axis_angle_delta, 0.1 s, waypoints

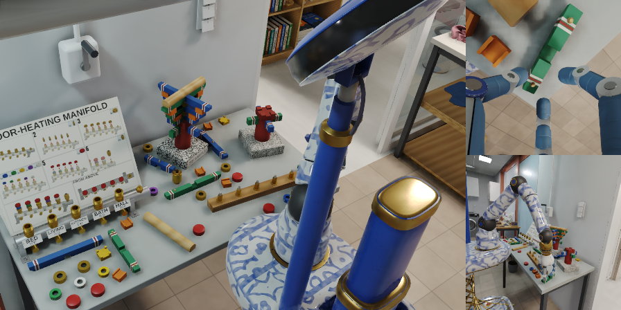R 305 -372 793, 16 3 -99, 18 -98 0, 39, tips 0 -28 147, 24 14 147, -23 14 146. Base. Camera -489 789 1964, 56 -52 -64, -62 -78 9

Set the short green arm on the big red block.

position: -0.3 0.0 -0.9; rotation: 0.12 -0.02 -0.99 0.4; thumb: 0.0 0.0 0.0; index: 0.0 0.0 0.0; middle: 0.0 0.0 0.0
base: 0.0 0.0 0.0
